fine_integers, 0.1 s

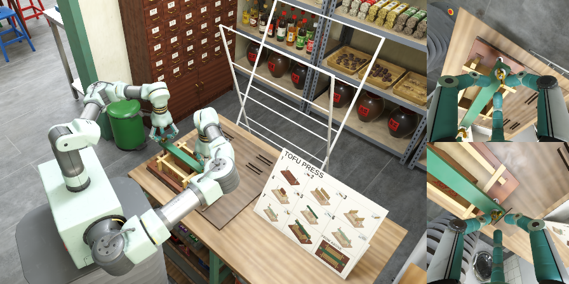R 497 79 172, 0 0 -100, 46 -89 1, 28, tips 0 -22 147, 19 11 146, -19 11 146. L 421 327 160, 0 0 -100, 24 97 0, 28, tips 0 22 133, 19 -11 132, -19 -11 132. Base. Camera 17 -775 1243, 37 62 -69, 86 -51 1
49688,7902,17185,30471,7435,21,2797,0,-2204,14658,1901,1110,14639,-1906,1079,14605,42088,32728,15971,-3846,-31177,29,2759,0,2185,13253,1868,-1098,13233,-1881,-1115,13206,0,0,0

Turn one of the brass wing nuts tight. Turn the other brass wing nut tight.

50039,7779,17251,26540,16723,23,2828,0,-2229,14667,1927,1136,14652,-1932,1104,14617,42231,32473,15915,6244,-30780,39,2801,0,2257,13274,1872,-1058,13280,-1979,-1100,13232,7,-5,-2
